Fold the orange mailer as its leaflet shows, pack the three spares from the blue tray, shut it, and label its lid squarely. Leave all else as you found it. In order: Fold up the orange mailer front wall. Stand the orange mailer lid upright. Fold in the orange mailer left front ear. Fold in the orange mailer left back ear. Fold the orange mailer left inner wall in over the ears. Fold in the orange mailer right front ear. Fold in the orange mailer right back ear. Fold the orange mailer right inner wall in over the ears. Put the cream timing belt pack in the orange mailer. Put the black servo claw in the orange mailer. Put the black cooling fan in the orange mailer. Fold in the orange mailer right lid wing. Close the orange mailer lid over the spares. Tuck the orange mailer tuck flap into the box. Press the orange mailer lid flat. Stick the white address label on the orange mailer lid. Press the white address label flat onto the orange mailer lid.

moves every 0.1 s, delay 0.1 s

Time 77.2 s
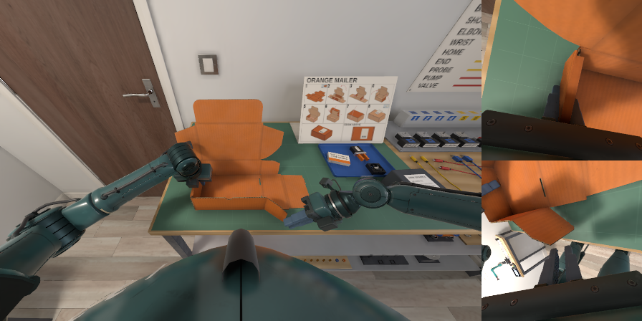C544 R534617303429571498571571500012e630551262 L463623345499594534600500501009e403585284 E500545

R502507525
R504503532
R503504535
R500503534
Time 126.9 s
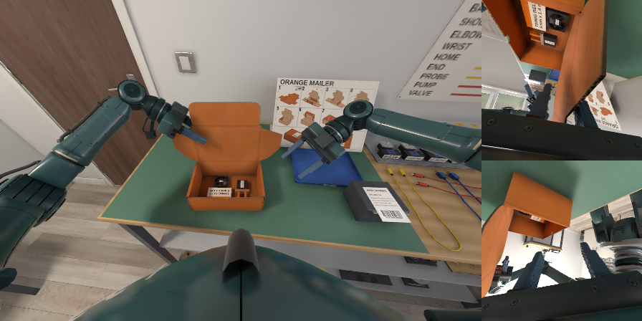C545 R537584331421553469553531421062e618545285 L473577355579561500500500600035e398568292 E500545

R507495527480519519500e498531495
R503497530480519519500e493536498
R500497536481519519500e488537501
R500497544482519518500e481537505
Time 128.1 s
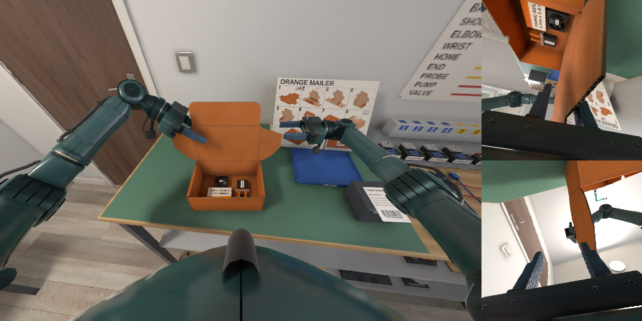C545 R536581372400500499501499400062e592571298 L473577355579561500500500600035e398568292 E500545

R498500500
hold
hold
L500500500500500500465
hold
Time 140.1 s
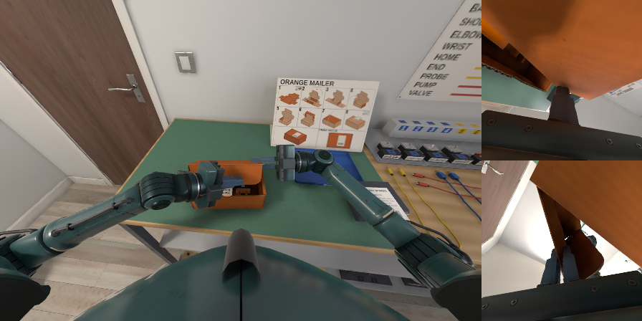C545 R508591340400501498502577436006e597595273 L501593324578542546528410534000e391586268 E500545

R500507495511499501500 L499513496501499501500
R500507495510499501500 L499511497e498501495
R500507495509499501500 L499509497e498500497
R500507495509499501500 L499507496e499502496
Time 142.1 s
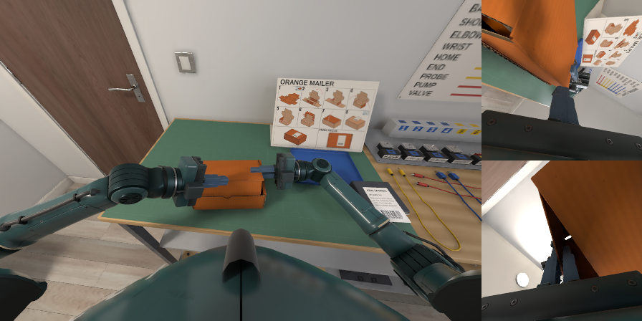C545 R508597336400501497502593463006e595599269 L491587320577550540536415538000e381575266 E500545

L500508520501514516500
L500512515500511512500
L499509508500506506500
L499503503
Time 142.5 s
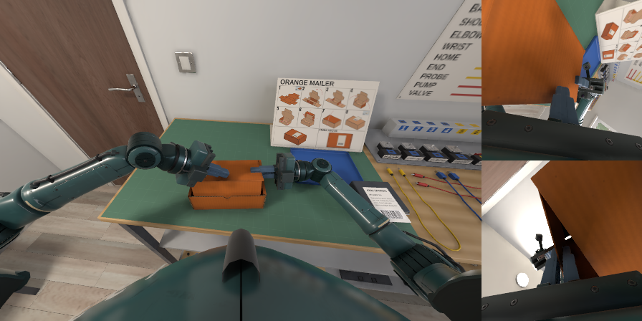C545 R508597336400501497502593463006e595599269 L490590328571565527558424529000e386570279 E500545

hold
hold
R500500500500500501515
R500500500500500501514
hold
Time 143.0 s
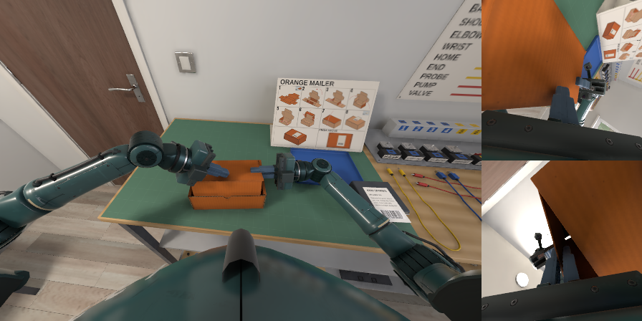C545 R508597336400501497502593463009e595599269 L490591329571566526560425528000e387570279 E500545

R500499501
R502499501500500500500
R515498501500500497500
R528497501500500494500e522486498
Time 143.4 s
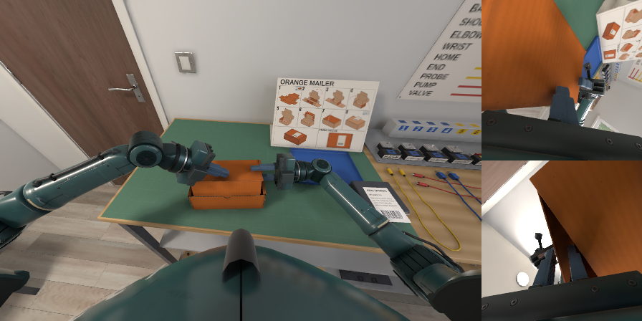C545 R509597336400500497502593463022e595599269 L490591329571566526560425528000e387570279 E500545

R532496501501500493500
R528495500501500494500 L501502499
R519486500500500495500 L501507497
R510478500500499496500 L501513495
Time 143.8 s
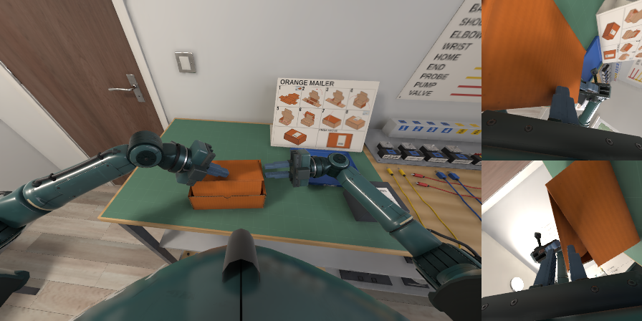C545 R521596336400509497510593464020e604593268 L490591329571566527560425528000e387570279 E500545

R506471500500499496500 L500516494
R505470500500500496500 L500517495
R503481500 L500517495
L500516496
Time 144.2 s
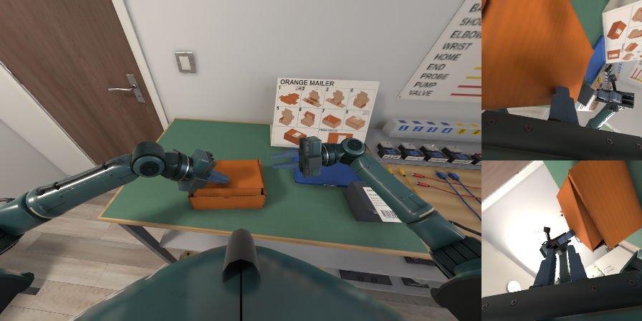C545 R525584336401516497516592464020e609587269 L490597327571566527560425528000e386572276 E500545

L500516497
L500515498
L500510498
hold
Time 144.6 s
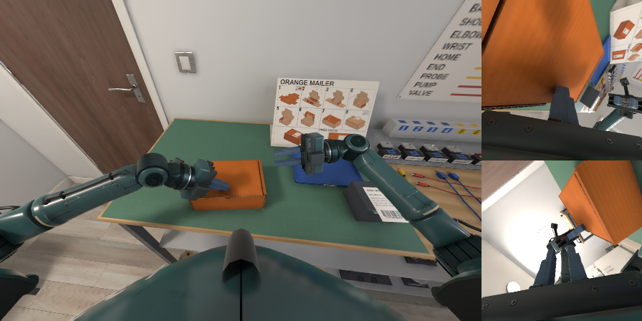C545 R525582336401516497516592464020e609586270 L490604325571566527560425528000e386575274 E500545

R500500501
hold
R501498500500500500503 L499501499
R508489500 L495490499
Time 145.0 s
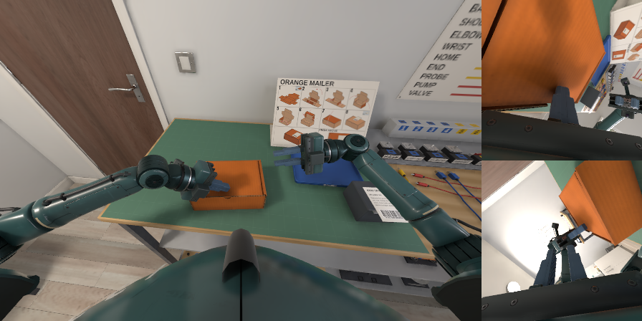C545 R525582336401516497516592464020e609586270 L490604325571565527559424527000e386575274 E500545

R517480501500502499500 L490476500
R528484504501509497500 L489468501e490481502
R538495506502515496500 L490470500
R547504508502521494500e531478461 L494482500
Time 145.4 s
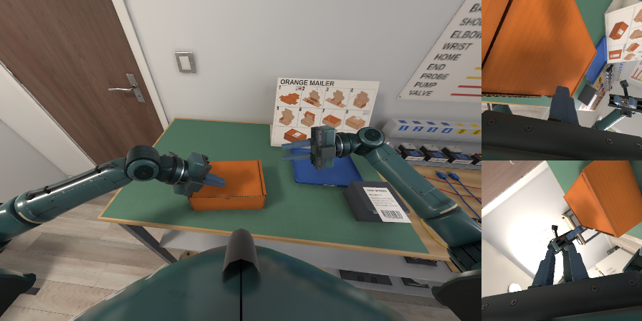C545 R532576337402518503516592463023e614582267 L487595325571566527560425528000e383570274 E500545

R553508510503526493500e533471454 L498494500
R557509510503528492500
R557509510503528492500
R550508509503524493500e518459467
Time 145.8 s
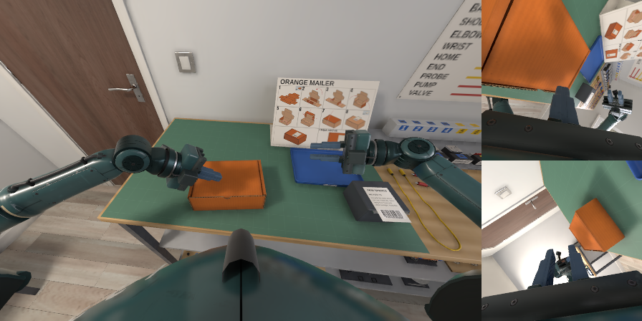C545 R556579341412527539511592462023e628570248 L485591325571566526560425528000e382567274 E500545

R543508507502520493500e511468476
R541507507502520494500e505484477
R545508508502522494500e501496476
R550508507502523493500e499499476
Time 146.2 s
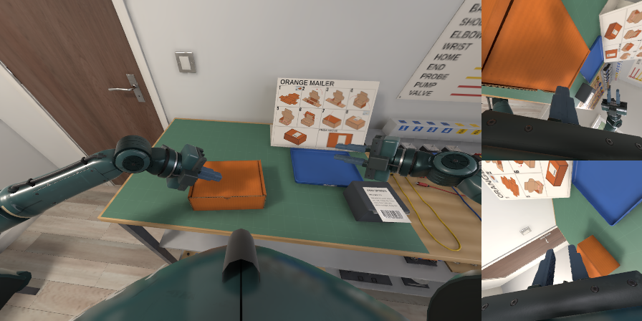C545 R577582345434533567508592462023e633557235 L485591325571566526560425528000e382567274 E500545

R546506506502521494500
R537505505502517495500
R531505504502514495500
R529505503501513496500
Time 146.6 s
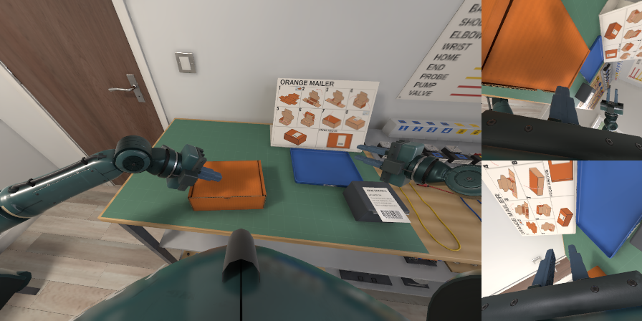C545 R596585347460535585505593463023e633555228 L485591325571566526560425528000e382567274 E500545

R531505503501514496500e499503492
R534504503502515495500
R534503503502515496500
R522502502501510497500
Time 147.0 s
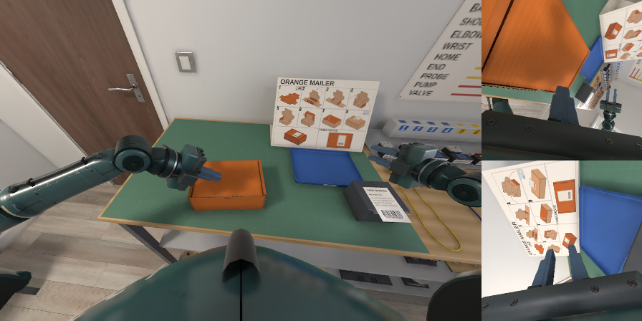C545 R610586348481535592504594465023e633557224 L485591325571566526560425528000e382567274 E500545

hold
R501501500500501500500 L500500500
hold
hold
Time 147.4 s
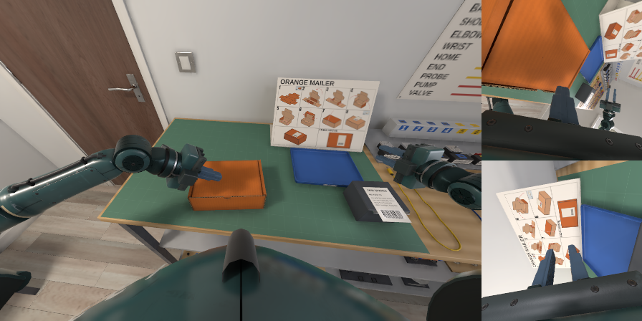C545 R615587349490535593503594465023e630564223 L485591325571566526560425528000e382567274 E500545

B493503497
B481508491
B467513484
B457517478
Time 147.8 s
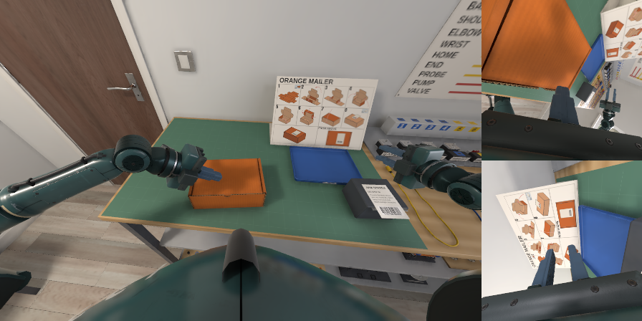C545 R615588348490535593502594465023e630564222 L485591325570566526560425528000e382567273 E500545

B450520475
B447522474
B449521475
B455518478
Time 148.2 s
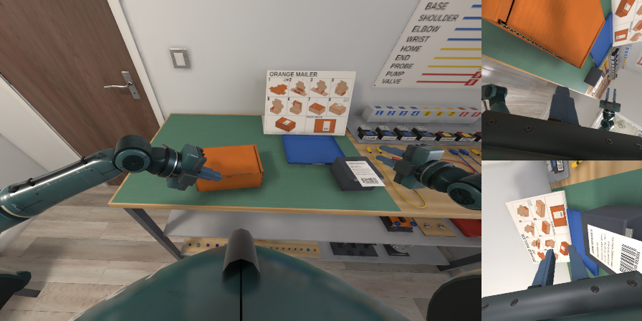C545 R615587349490535593502594465023e630564223 L485591325571566526560425528000e382567274 E500545

B465514483
B477509489
B491504495
hold
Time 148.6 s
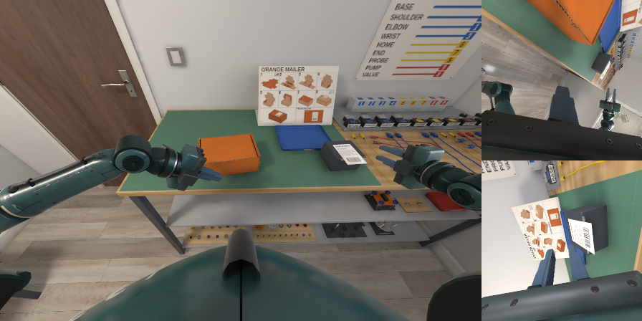C544 R615587349490534593502594466023e631564224 L485590325571566527560425528000e382567275 E500545

hold
hold
hold
hold
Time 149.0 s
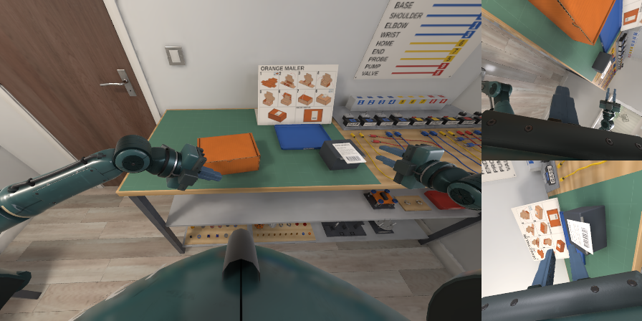C545 R615587349490535593502594465023e630564223 L485591325571566526560425528000e382567274 E500545

hold
R499512500507500501500
R496525500513501501500
R494533500517501502500
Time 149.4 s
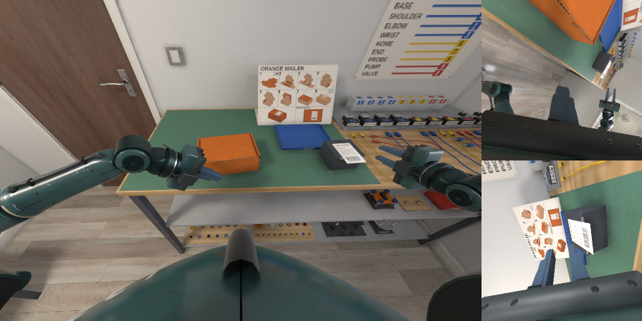C545 R615589349490531595502595469023e629566222 L485591325571566526560425528000e382567274 E500545

R493533500518501502500
R494528501515501501500
R495521504511501501500
R497513511506500501500
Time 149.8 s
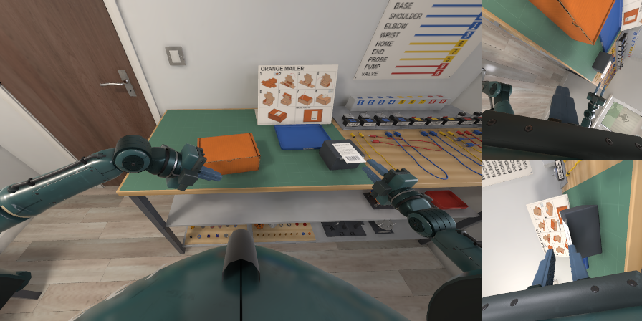C545 R612603349491507599500600493023e619585220 L485591325570566526560425528000e382567274 E500545

R498507517503500501500
R499502520501500500500
R499501518
R499500511
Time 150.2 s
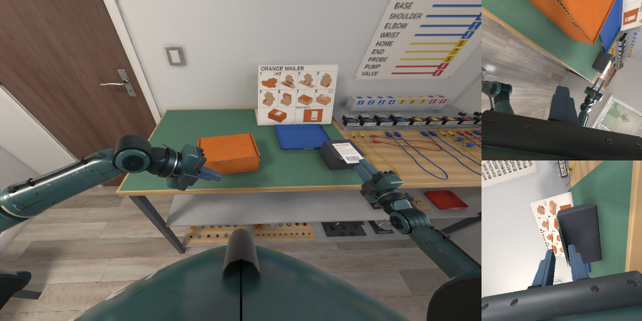C545 R611607356492500600499600500023e616589228 L485591325571566526560425528000e382567274 E500545

hold
R500500500
hold
R500500500500500500477
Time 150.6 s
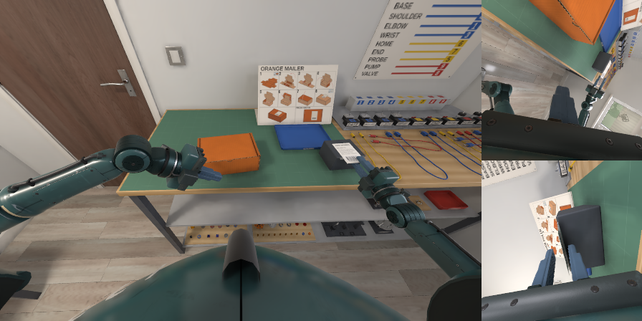C545 R611607359491500600499600500023e616590230 L485591325571566526560425528000e382567274 E500545

hold
hold
hold
hold
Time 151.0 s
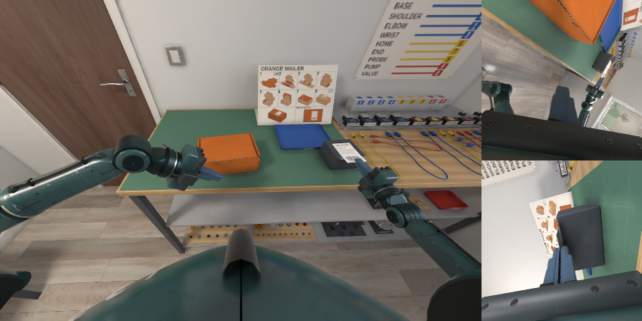C545 R611607359491500600499600500000e616590230 L485591325571566526560425528000e382567274 E500545

hold
hold
Re497503499
hold
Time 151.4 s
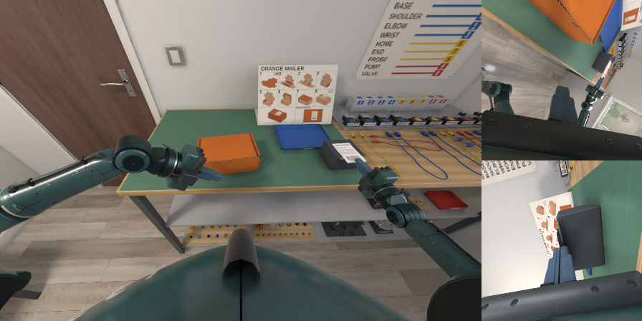C545 R611607359491500600499600500000e616590230 L485591325571566526560425528000e382567274 E500545

Re495505499
hold
Re495506499
R500494497
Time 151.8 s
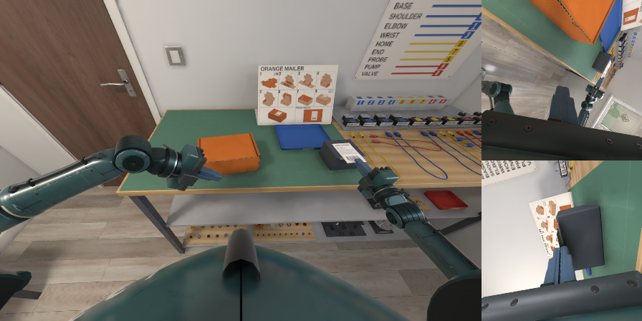C545 R611607359491500600499600500000e615592230 L485591325571566526560425528000e382567274 E500545

R501485491499500500500
R499474487497500500500
R494466489496500500500
R483468496496499500500
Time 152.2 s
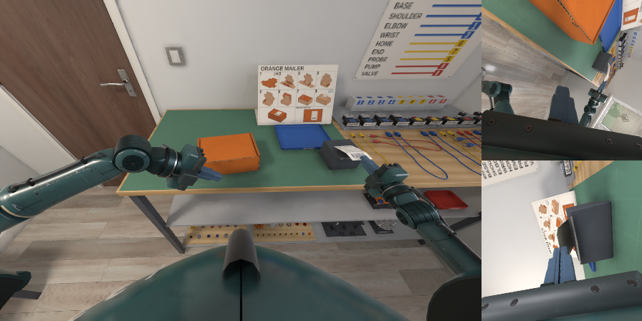C545 R610598355492503600499600497000e616589226 L485590325571566526560425528000e382567274 E500545

R466479505497498500500
R453490513497498499500e487518518 L496498507501501502500
R445495517497498499500e480525526 L489495522504502505500
R442496518498498500500e474528530 L483492536506504509500
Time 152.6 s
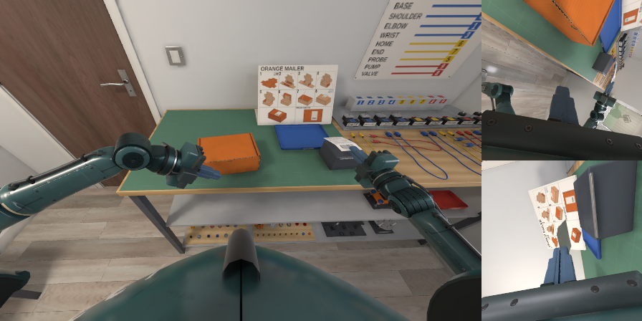C545 R594590358489509599500600491000e615591228 L484590328569567527562426526000e382567275 E500545

R440497518498498500500e469527532 L478489544507505511500
R440497518497498499500 L476487548508505512500
R440497518497498499500 L475487549509505513500
R440497518497497500500 L475488549509505513500
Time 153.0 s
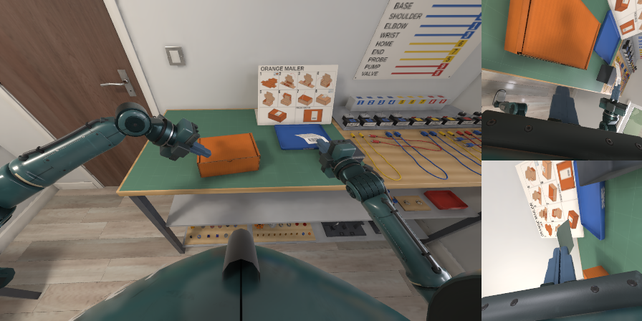C545 R567589366487513598501599487000e601603242 L474585347559575530575435513000e386563282 E500545

R440498516497497500500e460513532 L475488549509505512500
R440499513e457511527 L475487550509505512500
R439500508498499500500e452510521 L475487550509505513500
R438501503e449509514 L476487547508505512500
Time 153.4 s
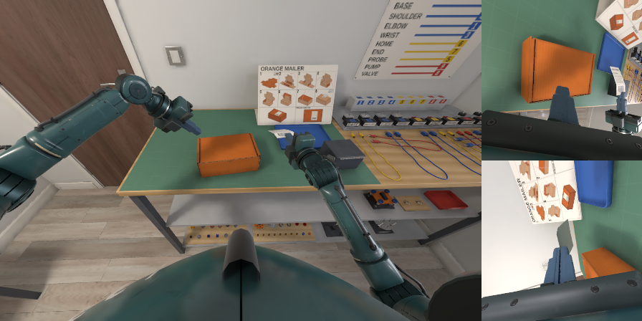C545 R540588373484516597502599484000e582610256 L463579369548580536586449499000e392557291 E500545

R438502498499499500500e448507507 L479489542508504511500
R438503494e448504501 L484492531506503508500
R439504491e450501496 L493496515503501504500
R444505490e464499499
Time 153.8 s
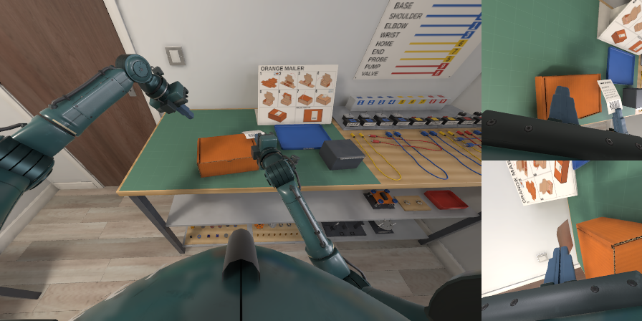C545 R512589371483518597502598482000e559613260 L455575385539583541592462489000e399551299 E500545

R453504491e482497506 L500500500
R468502494e493496509
R485501498e498498505 L500500500
hold
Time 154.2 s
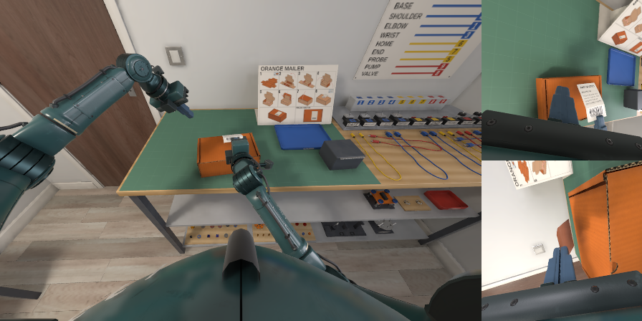C545 R495590368483518597502598483000e548612261 L455575385538583541592463489000e400551299 E500545

hold
R501500500
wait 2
R501501501
hold
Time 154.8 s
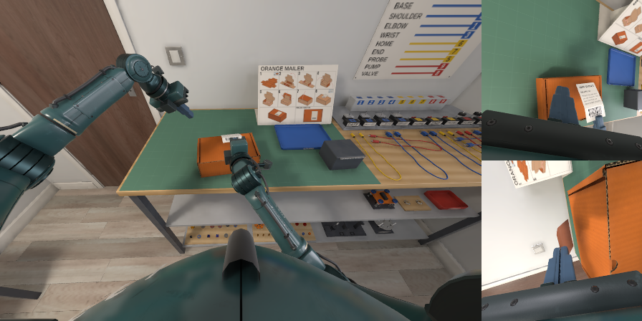C545 R494591368483518597502598482000e548612262 L455575385538583541592463489000e400551299 E500545

hold
hold
R501510498 L515507501
R502521497 L530515502
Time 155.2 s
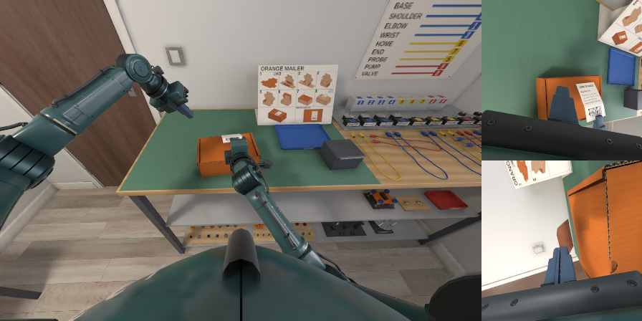C545 R495591368483518597502598482000e548611262 L455575385538583541592463489000e400551299 E500545

R502526497e505504489 L542520502
R501523497e509503494 L546522502
R501514498 L547523502
R500505500 L546523502
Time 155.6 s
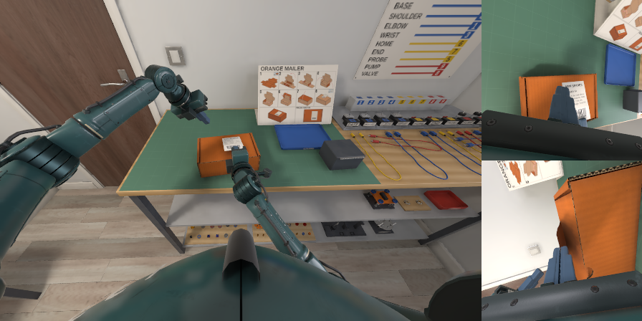C545 R495601367483518597502598482000e551613258 L472583386538583541592463489000e409555303 E500545

L538521501
L528520501e518505505
L515522501
L506524500
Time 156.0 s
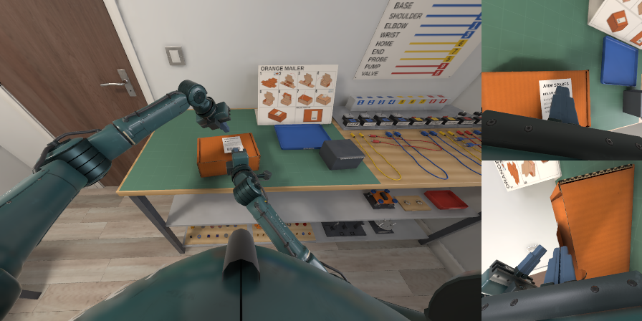C545 R495602367483518597502598482000e551613258 L488592387538583541592463489000e420558307 E500545

L501522499
L500518499
L500515500
L500514500
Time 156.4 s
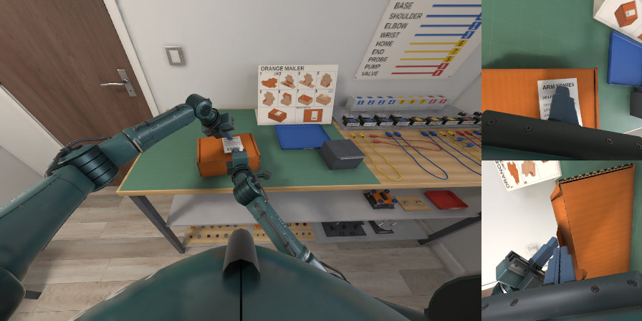C545 R495602367483518597502598482000e551613258 L490602387538583541592463489000e421562306 E500545

L500513500
hold
L500512500499500501500
hold
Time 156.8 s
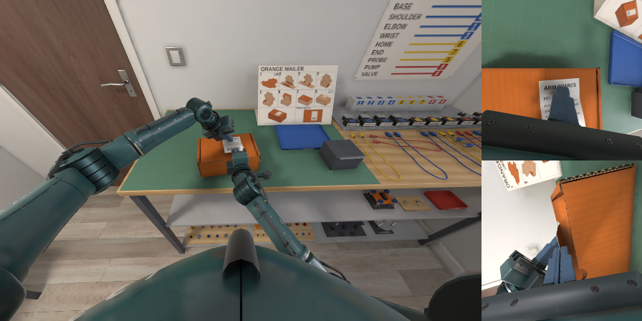C544 R495602368483518597503598482000e551613258 L490603387539582542592462489000e421563306 E500545

R500501501500500500500
hold
hold
hold
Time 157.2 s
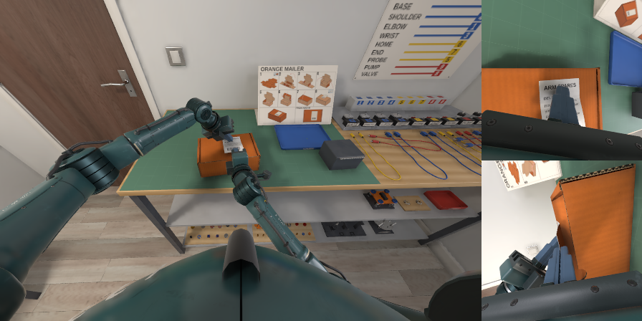C544 R495602368483518597503598483000e551613258 L490603387539582543592462489000e421564307 E500545

R500501501500500500514 L501510500
R501500499500500500511 L501509501
R503497490500500501500
R505495480e512504489
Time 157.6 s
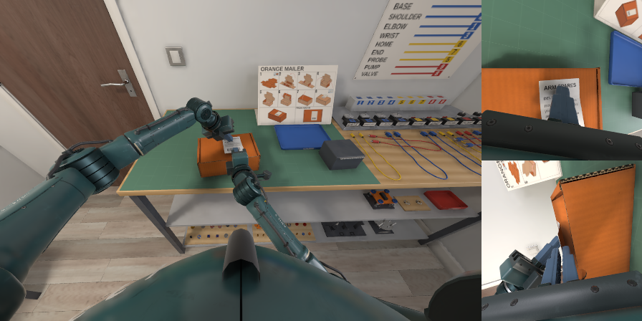C544 R495602367483517597503598483010e551613258 L490603387539582543592462489000e421563307 E500545

R506495478e516503489
R509494482499499500500e515503489
R517494491499498500500e520501494
R528493501500497501500e531499501 L501508500
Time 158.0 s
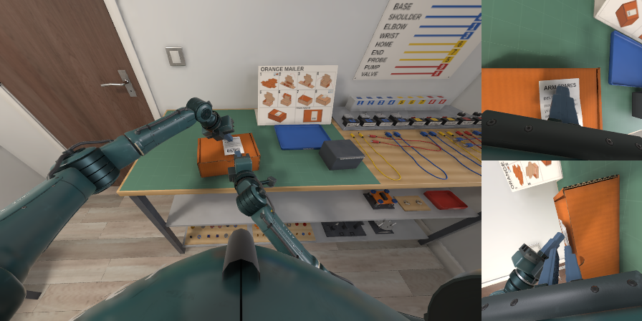C544 R498599358482518597502598483011e557615253 L490603387538582543592462489000e421563307 E500545

R539492506500495501500e545495506 L501500500
R547490508499494501500e557489508 L501492497
R551487508500493501500e563481508 L503490489
R551486507500493501500e563475505 L503493481
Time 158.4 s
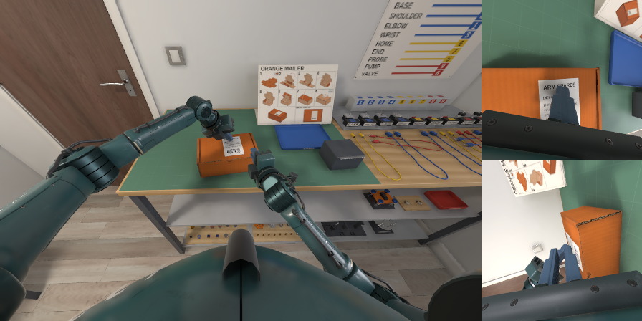C545 R515595359475518595502598482011e575612254 L490602386538583542592463489000e421562306 E500545

R546488506500494501500e556473503 L503501479
R538490506500495501500 L503506483
R522494504 L502512490
L501515497
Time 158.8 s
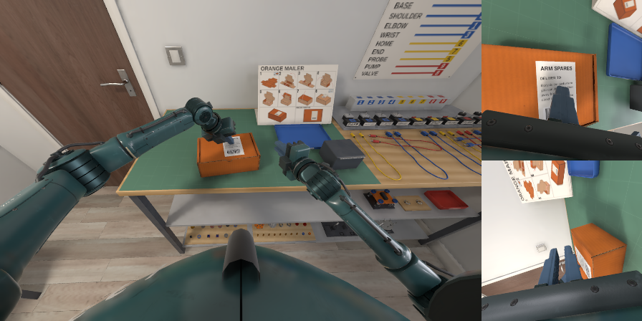C545 R535590362466517593502598482011e600601256 L492601378538582542592463489000e416564304 E500545

R500501500 L500511500
hold
hold
L499507500
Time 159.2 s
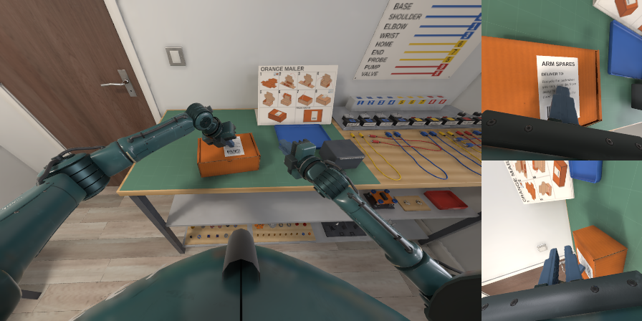C544 R537589362466517592502598483011e602600256 L492603378539582543592462489000e416565304 E500545

L499499499
L500491497
L502490489
L503493482
